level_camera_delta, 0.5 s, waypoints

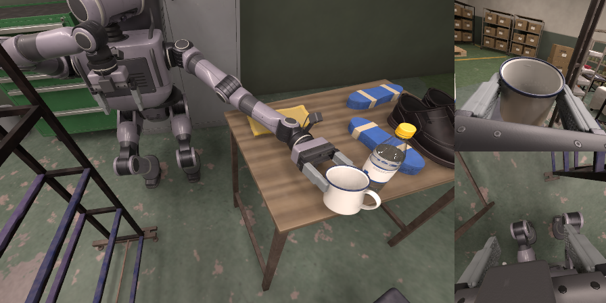R -348 366 578, 0 100 0, -99 0 -13, 94. L 238 409 304, 38 -5 -92, -93 -2 -38, 79. Camera 1238, -4 71 70, 100 5 0

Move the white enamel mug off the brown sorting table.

R500500500 L508510502505465502490
